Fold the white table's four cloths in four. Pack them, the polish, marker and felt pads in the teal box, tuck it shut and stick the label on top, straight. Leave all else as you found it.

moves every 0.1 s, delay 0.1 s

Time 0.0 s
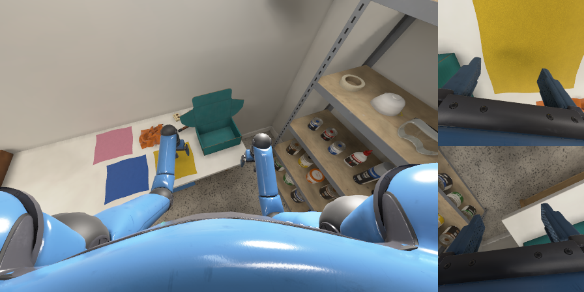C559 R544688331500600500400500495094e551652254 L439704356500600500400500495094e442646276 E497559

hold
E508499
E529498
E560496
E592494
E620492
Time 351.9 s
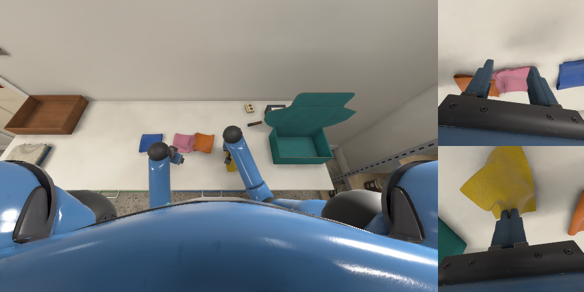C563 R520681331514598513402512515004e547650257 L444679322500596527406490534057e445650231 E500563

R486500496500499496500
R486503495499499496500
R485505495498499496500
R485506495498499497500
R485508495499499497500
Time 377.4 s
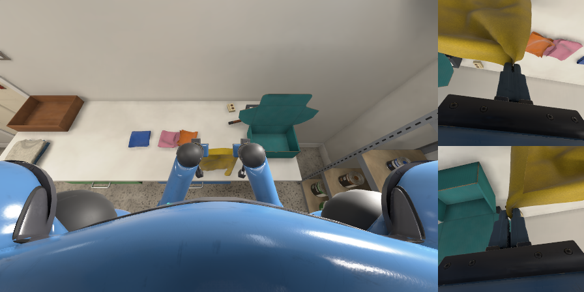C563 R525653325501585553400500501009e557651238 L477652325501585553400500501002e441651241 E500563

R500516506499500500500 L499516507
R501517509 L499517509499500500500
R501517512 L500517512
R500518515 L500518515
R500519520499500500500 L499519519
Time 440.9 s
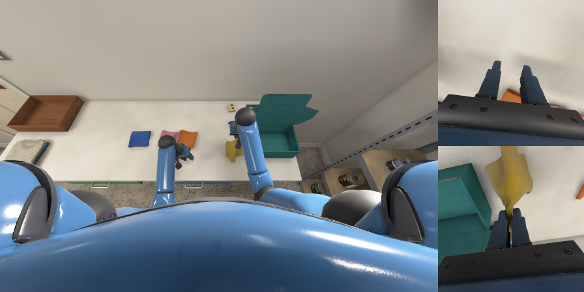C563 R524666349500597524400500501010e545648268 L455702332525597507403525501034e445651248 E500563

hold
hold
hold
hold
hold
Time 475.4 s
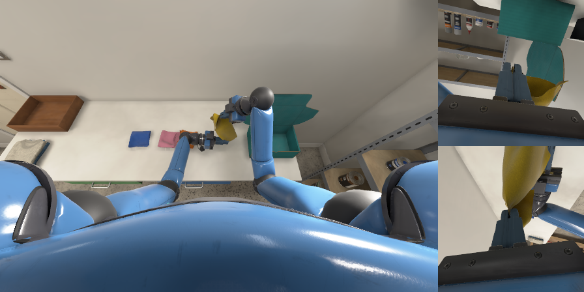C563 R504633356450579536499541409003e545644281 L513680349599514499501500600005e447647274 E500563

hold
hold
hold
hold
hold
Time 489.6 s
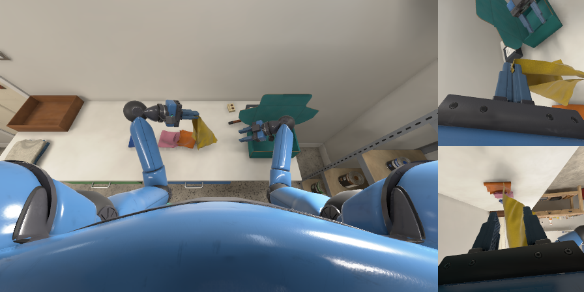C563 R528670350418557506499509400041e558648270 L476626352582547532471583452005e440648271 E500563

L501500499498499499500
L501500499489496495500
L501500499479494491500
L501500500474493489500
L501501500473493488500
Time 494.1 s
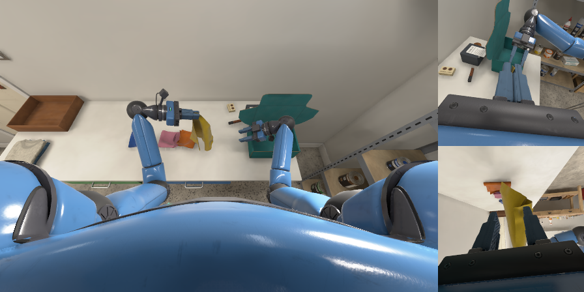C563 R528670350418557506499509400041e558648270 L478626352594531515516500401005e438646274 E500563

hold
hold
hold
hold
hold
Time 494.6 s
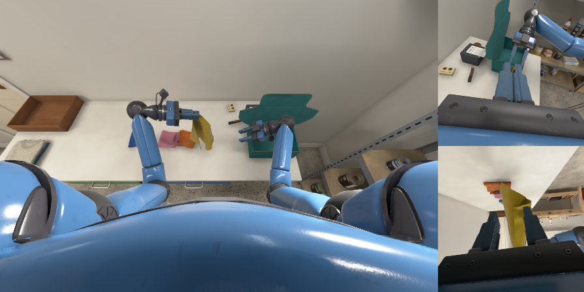C563 R528670350418557506499509400041e558648270 L478626352594531515516500401005e438646274 E500563

hold
hold
hold
hold
hold
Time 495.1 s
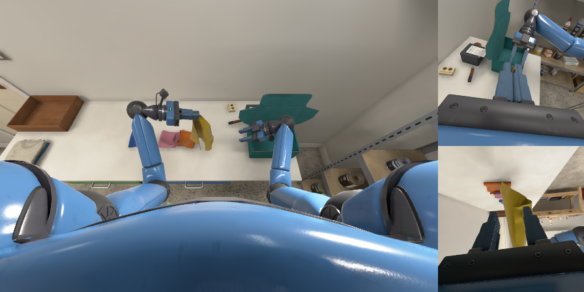C563 R528670350418557506499509400041e558648270 L478626352594531515516500401005e438646274 E500563

hold
hold
hold
hold
R500501499499502500500 L501499502500495500500
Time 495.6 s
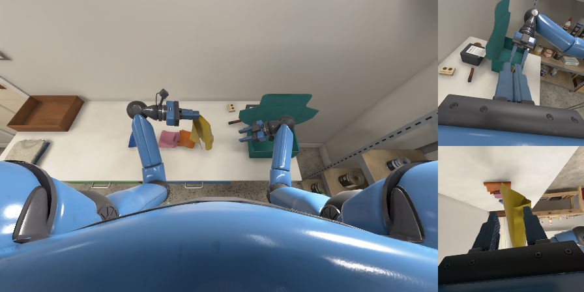C563 R528670350418557506499509400041e558648270 L478626352594531515516500401005e438646274 E500563

R499501498498503501500 L501499504500489500500
R499501497498504501500 L502499504500488500500
R499501497499505501500 L502499504500488500500
R499502497499505501500 L502499505500488500500
R498502498498504501500 L501500505500488500500
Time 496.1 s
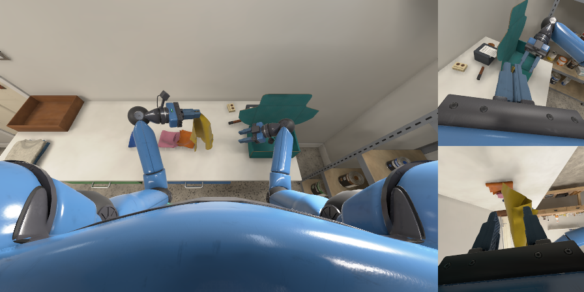C563 R527671349418556510492506401041e558649267 L479626354589531533535500406005e440648268 E500563

R498502499498504501500 L501500506500487500500
R497502498498504501500 L501499506500487500500
R498501498498505501500 L502499505500488500500
R498501498498505501500 L502499505501488500500
R498502498498504501500 L502499506501488500500
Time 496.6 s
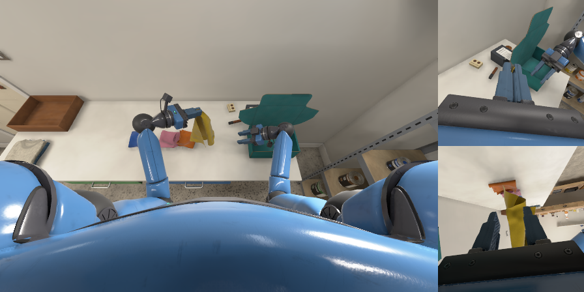C563 R526672348418555515483502401041e557649263 L479626357579531553556500417005e443650260 E500563

R497502498499504501500 L501499506500488500500
R497501499499504501500 L501500506500488500500
R497502499500504500500 L501500506500487500500
R496502498500504500500 L501500506500487500500
R496502498500504501500 L501499506500487500500
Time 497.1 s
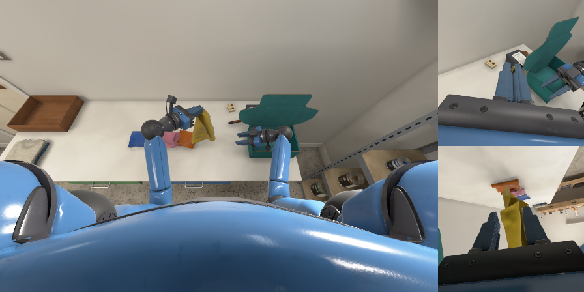C563 R524673347419554521475500403041e556650258 L480626361564531570574500433005e445651253 E500563

R496502499500504501500 L502499506500487500500
R496502499500503500500 L502499507500488500500
R495502499501503500500 L502500507500488500500
R495502499501504501497 L501500507500487500500
R495502498500504501500 L501499506500487500500
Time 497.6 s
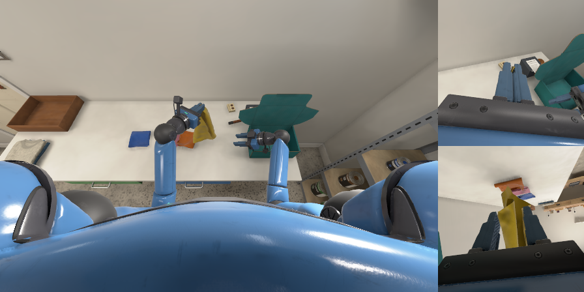C563 R522675347420553527468500405041e554651253 L481626365543531585589500455005e445651249 E500563

R495501499500503500500 L501499505500490500500
R497501499500502500500 L500499503501495500500
hold
L500500500
hold
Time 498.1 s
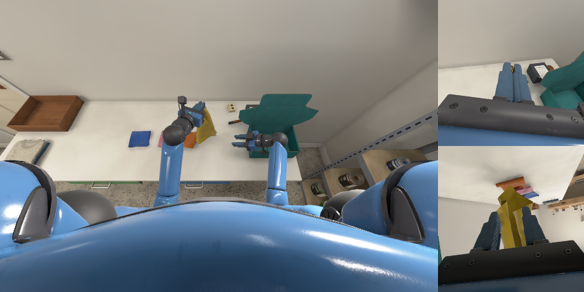C563 R520675347421553530465500406038e553651251 L481625367535530589593500463005e446651249 E500563

hold
hold
hold
hold
hold
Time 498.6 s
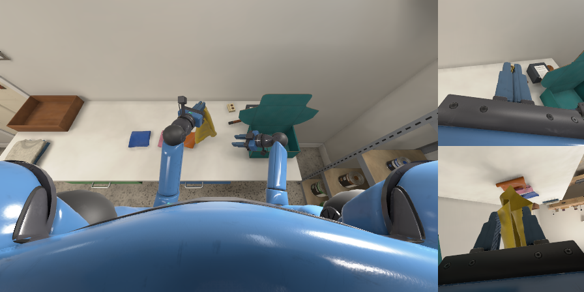C563 R520675347421553530465500406038e553651251 L481625367535530589593500463005e446651250 E500563

hold
hold
hold
hold
hold
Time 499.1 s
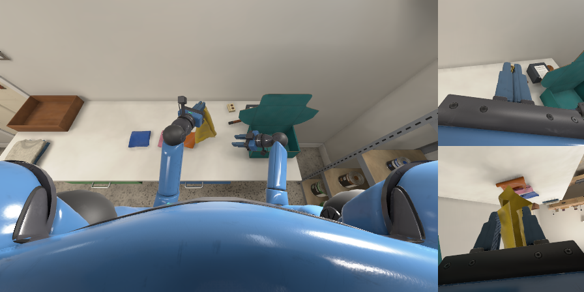C563 R520675347421553530465500406038e554651251 L481625367535530589593500463005e446651250 E500563

hold
hold
hold
hold
hold
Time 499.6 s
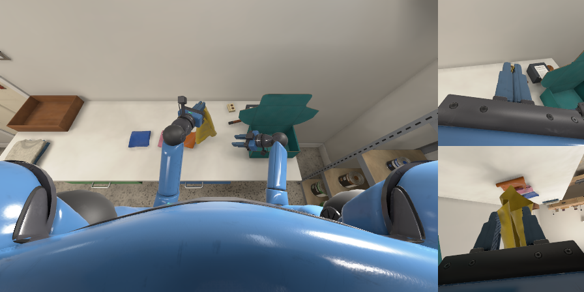C563 R520675347421553530465500406038e554651251 L481625367535531589593500463005e446651249 E500563

hold
hold
hold
hold
hold
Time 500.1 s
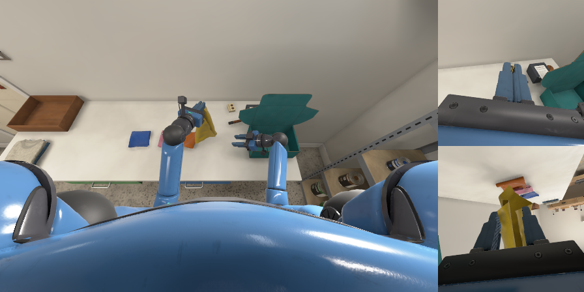C563 R520675347421553530465500406038e554651251 L481625367535531589593500463005e446651249 E500563

hold
hold
hold
hold
hold
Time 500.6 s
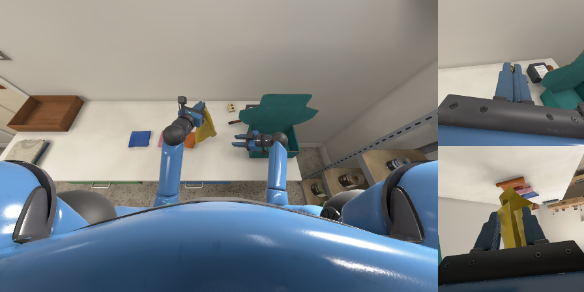C563 R520675347421553530465500406038e554651251 L481625367535531589593500463005e446651249 E500563

hold
hold
R493493505500497500500
R486487510500494500496
R484487512500493500500
R485489511500493500493
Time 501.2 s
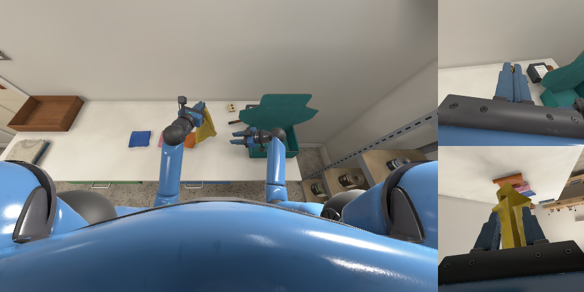C563 R516672350419553525470500404038e554651255 L481625367535530589593500463005e445651250 E500563

R486491509500493500500
R486493507500494500493
R486495505500494500500
R486497504500493500500
R487500504
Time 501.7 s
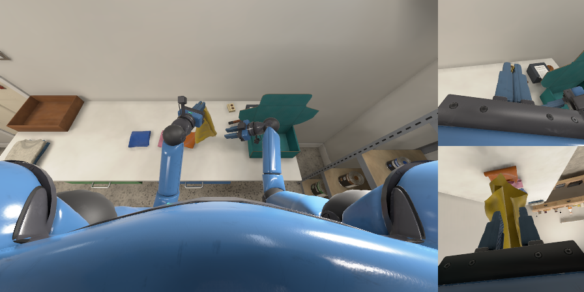C563 R508668354417553515483500401028e554649266 L481625367535531589593500463005e446651250 E500563

R487502503
R487505502
R487507501
R487510501
R489511500
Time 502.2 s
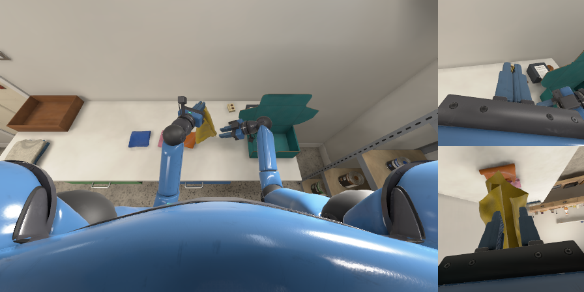C563 R501670355416553513485500401028e552648269 L481625367535531589593500463005e446651249 E500563

R493507500
R498503500
hold
hold
hold
R496503498500500500497
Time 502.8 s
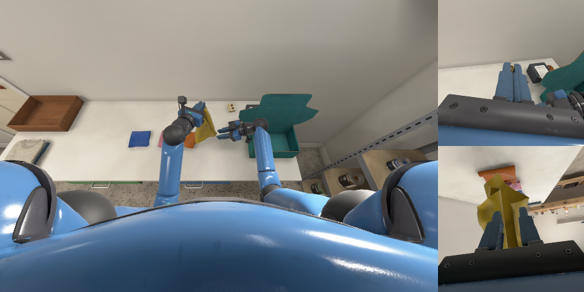C563 R499673356416553513485500401028e552648268 L481625367535531589593500463005e446651249 E500563

R492506496500500500497
R491507497
R491507500
R490506502
R490506501
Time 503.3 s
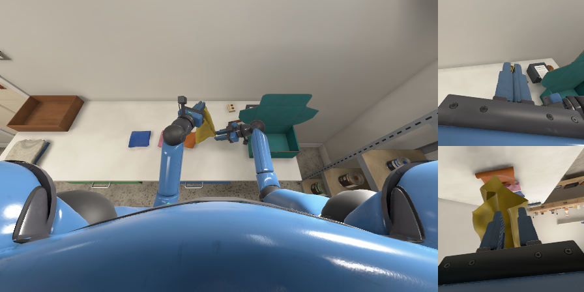C563 R495676355416553513485500401025e551648268 L481625367535530589593500463005e446651250 E500563

R493505501
R496503501
hold
R499500500
R499500500500500500492
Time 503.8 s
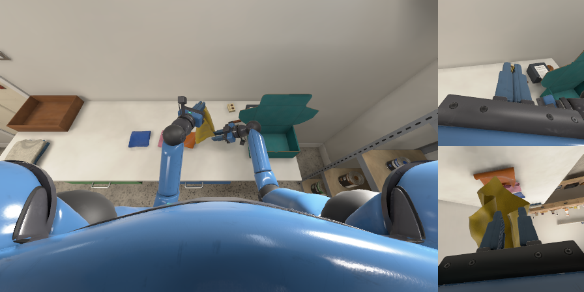C563 R492678355416553513485500401025e550648269 L481625367535531589593500463005e446651249 E500563

hold
hold
hold
R500499499500500500492
hold
